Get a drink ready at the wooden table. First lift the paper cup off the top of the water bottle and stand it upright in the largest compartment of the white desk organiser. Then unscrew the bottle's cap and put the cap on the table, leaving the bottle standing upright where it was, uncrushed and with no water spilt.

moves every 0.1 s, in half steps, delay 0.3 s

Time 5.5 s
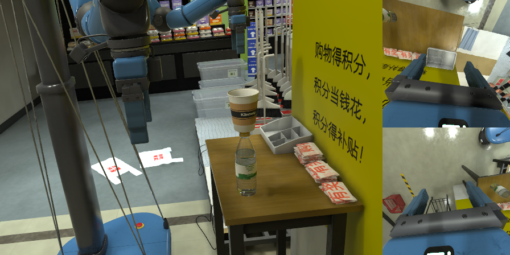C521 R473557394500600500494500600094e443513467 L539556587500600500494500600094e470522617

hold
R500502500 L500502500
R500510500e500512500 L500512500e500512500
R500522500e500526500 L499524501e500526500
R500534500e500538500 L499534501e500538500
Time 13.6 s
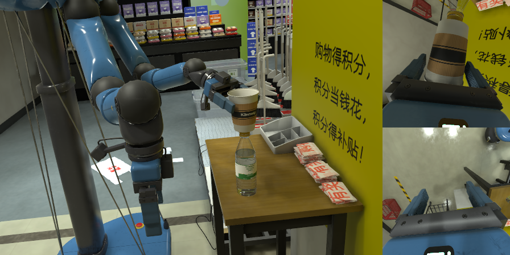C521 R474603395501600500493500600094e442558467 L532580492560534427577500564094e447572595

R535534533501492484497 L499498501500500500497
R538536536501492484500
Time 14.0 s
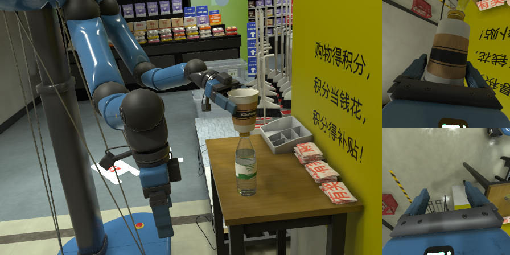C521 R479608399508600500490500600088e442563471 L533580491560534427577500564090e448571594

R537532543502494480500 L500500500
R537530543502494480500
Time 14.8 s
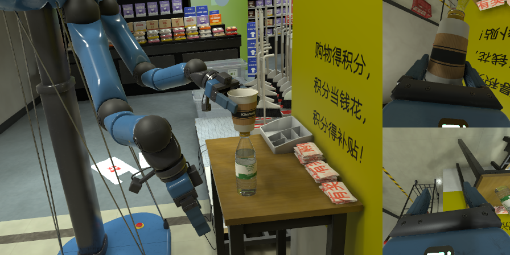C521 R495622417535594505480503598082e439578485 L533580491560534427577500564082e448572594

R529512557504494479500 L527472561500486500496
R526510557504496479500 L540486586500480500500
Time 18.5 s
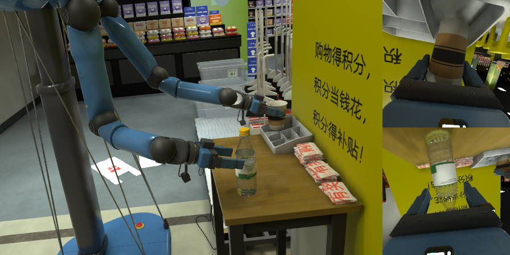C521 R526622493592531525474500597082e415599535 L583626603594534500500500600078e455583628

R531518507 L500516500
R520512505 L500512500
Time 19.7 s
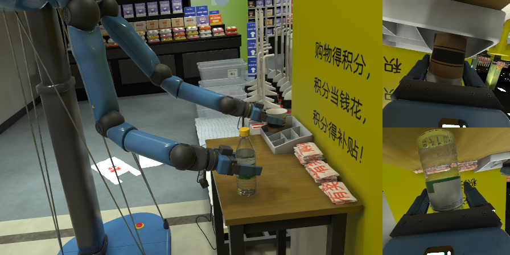C521 R538630496592531525474500597082e422598530 L583633603594534500500500600078e459580627

hold
hold
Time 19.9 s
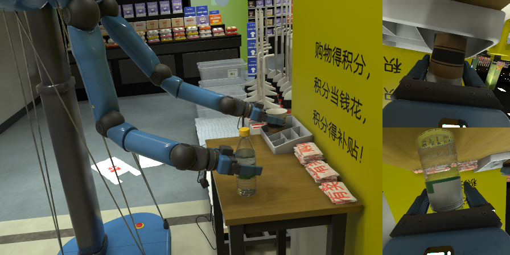C521 R538630496592531525474500597082e422598530 L583633603594534500500500600078e459580627

R500500500500500500496
hold
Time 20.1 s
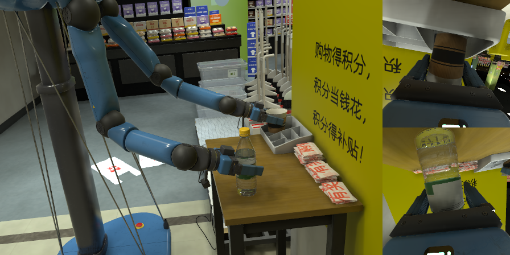C521 R539630496592531525474500597078e422598530 L583633603594534500500500600085e459580627

R500498500500500500496 L497498500
L483492501
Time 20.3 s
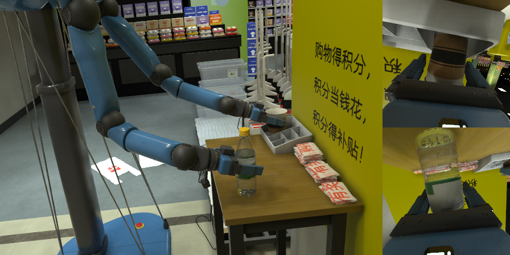C521 R539630496592531525474500597074e422598530 L583633603594534500500500600094e459580627

R499500501500500500496 L463486498
L438478499
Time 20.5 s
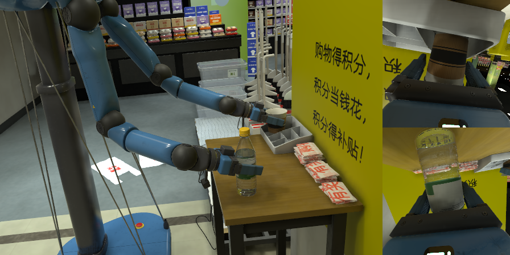C521 R539630496592531525474500597070e423598530 L583633603594534500500500600094e459580627

R499500501500500500496 L419468501
L426462502514504505500
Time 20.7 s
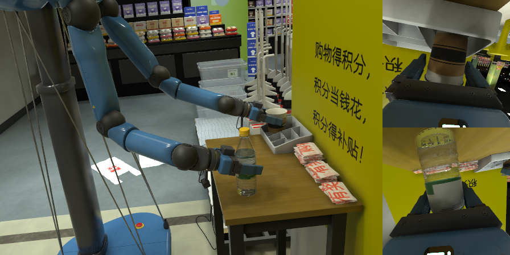C521 R539630496592531525474500597068e423598530 L580632603594534500500500600094e456582627

L446458502532510513500
L460458498539514517500
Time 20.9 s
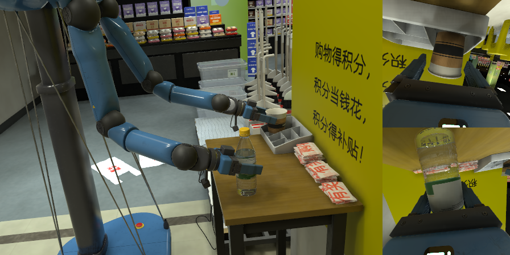C521 R539630496592531525474500597066e422598530 L573630603594535500500500600094e448587629

R500500500500500500496 L468462487543524521500
L475466474546536527500
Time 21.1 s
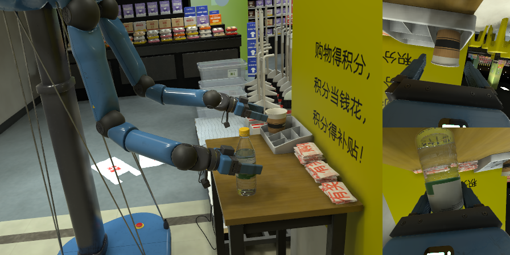C521 R539630496592531525474500597066e423598530 L565625603593537500503493600094e439592632

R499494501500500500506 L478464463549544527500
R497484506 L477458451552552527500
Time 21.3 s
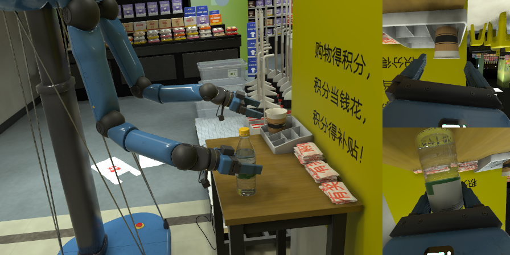C521 R539630496592531525474500597065e422598530 L561621602590544501510478597094e435594633

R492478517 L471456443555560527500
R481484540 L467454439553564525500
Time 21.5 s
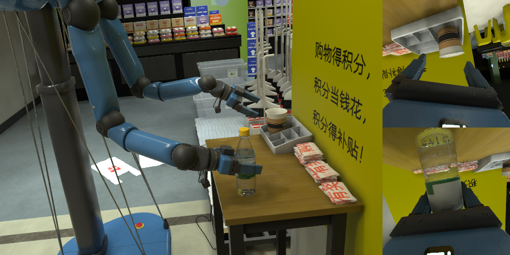C521 R539630496592531525474500597066e422598530 L558617599584553496527463589094e435594633

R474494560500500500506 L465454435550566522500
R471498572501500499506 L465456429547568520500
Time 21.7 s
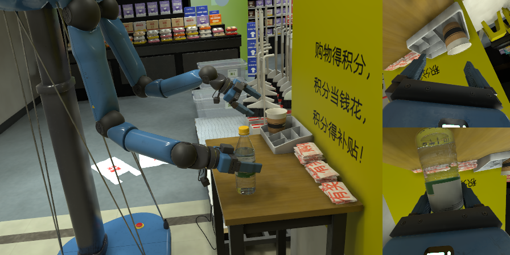C521 R538628497592531525474500597067e422598530 L555613593577563491549451572094e437592631

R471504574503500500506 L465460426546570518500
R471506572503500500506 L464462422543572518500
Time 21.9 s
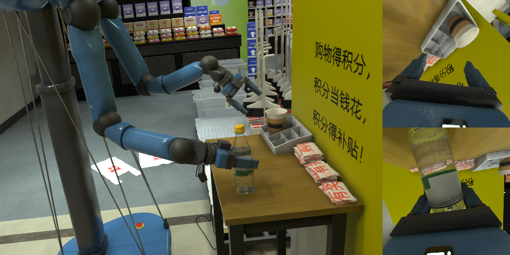C521 R536627502592531524474501597072e419599533 L551608586568572486568444547094e441590628

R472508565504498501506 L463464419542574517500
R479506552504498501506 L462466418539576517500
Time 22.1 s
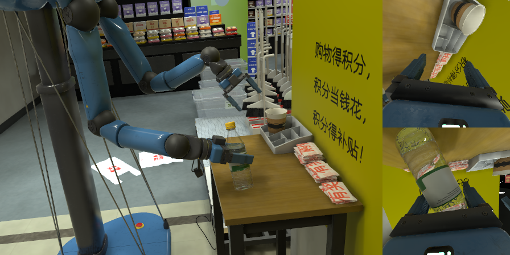C521 R533626510592531524475502597080e413599537 L547603578559579482581444517094e446587624

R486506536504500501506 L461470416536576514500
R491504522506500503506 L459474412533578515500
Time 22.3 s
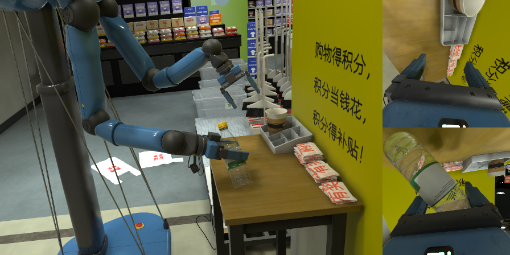C521 R530626517592531523475502597089e407599540 L543599569548586481585449485094e451583619

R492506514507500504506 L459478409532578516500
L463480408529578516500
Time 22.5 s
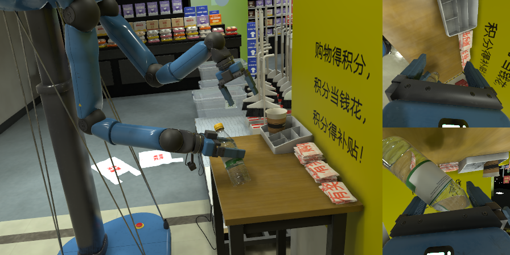C521 R528626522592530523475503597093e403598542 L539596560537591481579459454094e456577613

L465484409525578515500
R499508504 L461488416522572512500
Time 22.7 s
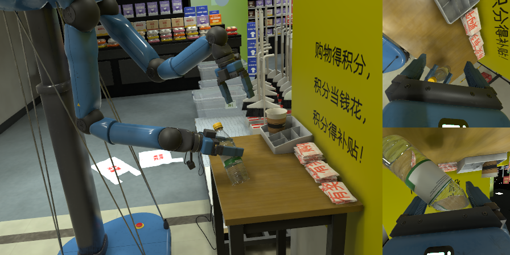C521 R527626523592530523474503597091e401598543 L534593550526595484563470428094e459571606

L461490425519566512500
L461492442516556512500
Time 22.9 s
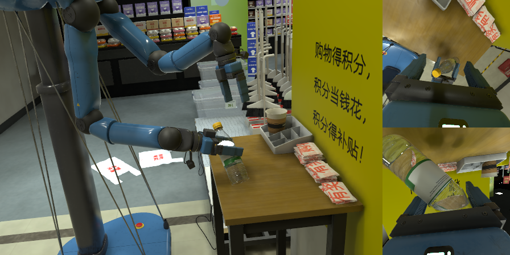C521 R527626524592530523475503597091e401598543 L530591540516598488540482410094e463562598

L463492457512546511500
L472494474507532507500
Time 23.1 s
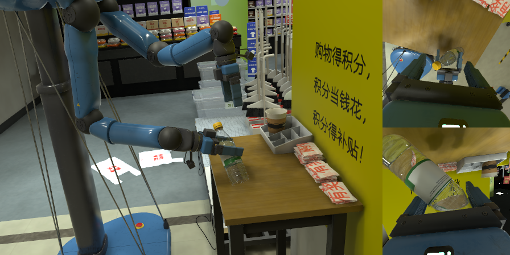C521 R527626524592531523475503597091e401598543 L526590531509599493515492402094e464552591

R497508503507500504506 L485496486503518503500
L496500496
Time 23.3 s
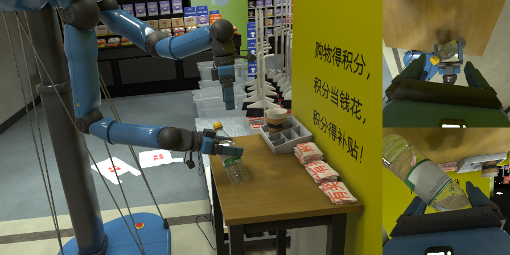C521 R527626524592530523475503597090e401598543 L522589525503600498495498400094e465543585

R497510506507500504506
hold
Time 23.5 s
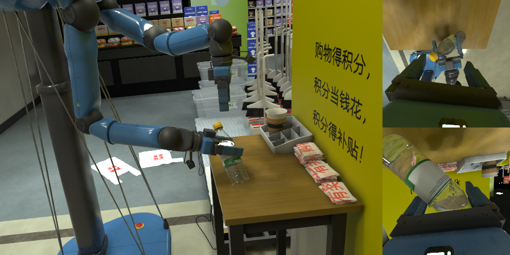C521 R527626524592530523475503597090e401598543 L519589522501600500485500401094e465537581

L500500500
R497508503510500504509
